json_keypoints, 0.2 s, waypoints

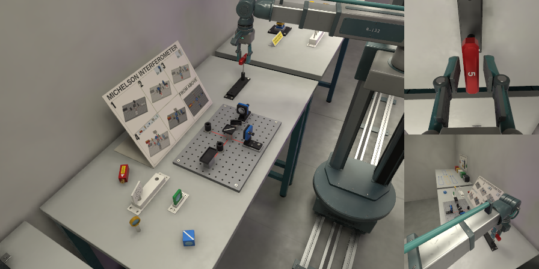R 208 -626 123, 0 -1 -100, 1 -100 1, 32. Base. Camera 1318 -129 800, -61 -41 -68, -51 86 -6
{"arm": {"points": [207.7, -624.9, 243.0, 207.4, -599.8, 122.9, 207.7, -651.3, 123.2]}, "base": [0.0, 0.0, 0.000]}

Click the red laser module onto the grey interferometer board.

{"arm": {"points": [208.7, -625.3, 275.0, 210.8, -601.6, 154.6, 207.1, -653.0, 155.5]}}
